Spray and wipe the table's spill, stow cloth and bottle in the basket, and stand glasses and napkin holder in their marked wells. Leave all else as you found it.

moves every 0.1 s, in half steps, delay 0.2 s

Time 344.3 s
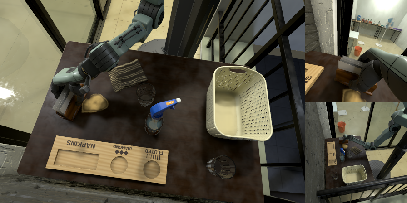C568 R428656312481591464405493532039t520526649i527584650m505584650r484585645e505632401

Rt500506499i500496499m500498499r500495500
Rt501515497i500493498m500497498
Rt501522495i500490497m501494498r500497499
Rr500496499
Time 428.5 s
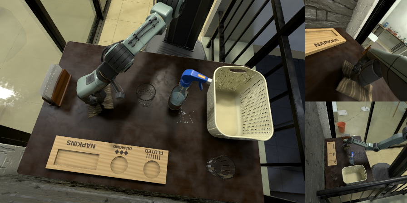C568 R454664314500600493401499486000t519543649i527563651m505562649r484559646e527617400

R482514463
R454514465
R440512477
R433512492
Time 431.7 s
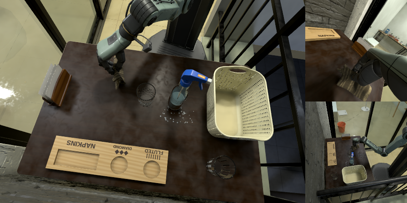C568 R472647344495599486405491471000t520543649i527563651m505562649r484559646e543635431

R587442509493482510500
R591446505495482509500
R592450502496484507500t505539482
R595452498496484507500
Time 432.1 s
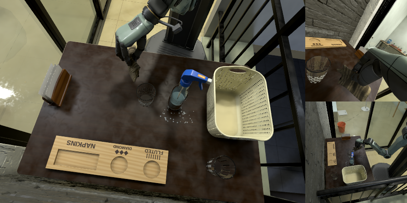C568 R491634346488597479411480460000t520543649i527563651m505562649r484559646e551638438

R595456496496482507500i498475489
R596458494498482508500
R597460491498484508500m502489495
R598462487498484506500t504540482
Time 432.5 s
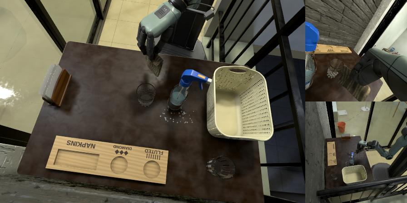C568 R511624346484595474418473450000t520544649i528563651m505562649r484559646e555638440

R599466485501482504500
R600468483503482505500
R601470479503484503500t504540481
R600474475503484503500i497474488m500488494
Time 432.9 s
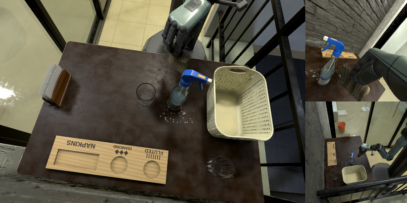C568 R532616343482594471426468440000t521544649i528563651m506562650r484559646e560637435

R599476470506482502500
R598480468506482500500
R597484465506482500500
R596488461509482499500
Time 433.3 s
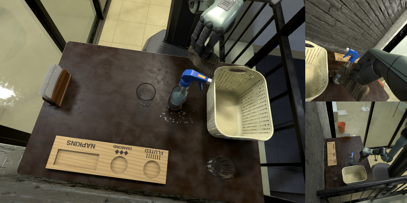C568 R554610337483595472435468431000t521544649i528563651m506562650r484559646e567634425

R592494455512482495500
R589502450515480492500
R581518442518480489500
R568534437519480487500
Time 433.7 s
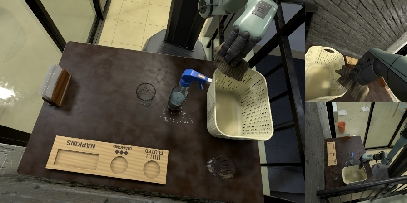C568 R575608328487597478445475421000t521544649i528563651m506562650r484559646e576629414

R546556441520482483500
R524578449518484483500
R508592463513486485500
R496598478507490490500
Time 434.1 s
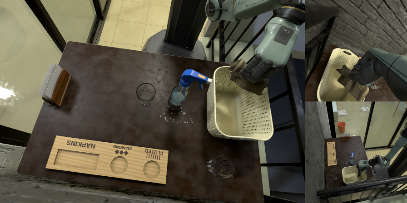C568 R589618316499600492455492411000t521544649i528563651m506562650r484559646e577624406

R493596489504494493500
R495588496501496496500
R496580499
R497572501
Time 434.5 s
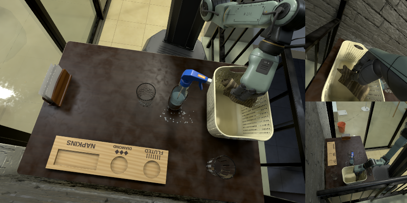C568 R589639312505600499461501408000t521544649i528563651m506562650r484559646e572628412

R497560501
R499548502
R500528500
hold
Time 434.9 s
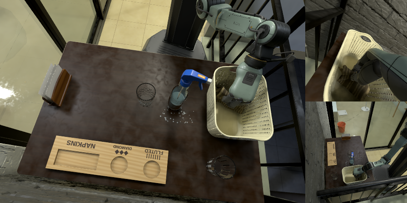C568 R589653311505600499461501408000t521544649i528563651m506562650r484559646e570631418

hold
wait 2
R500498500t503535484i498479490m500492495r499503500
R500494500t500513494i499498498m499507499r499509500
R500492500t499487499i500520499m499523500r499528501
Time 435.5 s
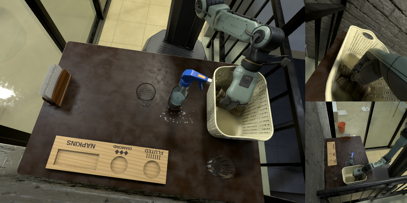C568 R589656311506600498461501408000t521544649i528563651m506562650r484559646e570632418

R500494500t500477500i502525499m500528501r500533501
R498494499t500472501i501525499m500524500r501522499
R498494499t500484501i500514500m500511500
Rt500495500i500504500m500502500
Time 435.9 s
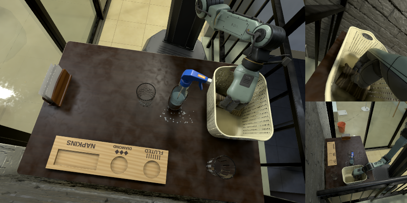C568 R589654311506600498461501408035t519530648i527583650m505585650r483588647e570631418

Rt500501500
Ri500499500
hold
R501496503
R501476503
